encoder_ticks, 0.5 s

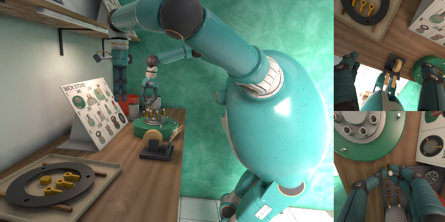R joints 121 59 -104 87 109 -69 36, 572 -183 132, 7 4 -100, 98 18 8, 1, tips 0 -10 145, 12 10 147, -12 6 146. L joints 128 80 -94 96 -67 91 -19, 501 287 262, 1 0 -100, 50 -87 1, 126, tips 0 75 145, 12 -74 147, -12 -74 147. Torso joints 433. Base. Camera 148 945 386, 26 -94 -24, -96 -27 4
3427,2724,866,3037,3291,1266,2463,1,0,-10,145,12,10,147,-12,6,146,3507,2956,978,3136,1282,3088,1831,126,0,75,145,12,-74,147,-12,-74,147,433,0,0,2048

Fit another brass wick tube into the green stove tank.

3455,2651,921,3101,3293,1246,2441,0,0,-8,144,12,6,145,-12,6,146,3503,2955,977,3136,1282,3085,1831,126,0,75,145,12,-74,147,-12,-74,147,435,0,0,2048
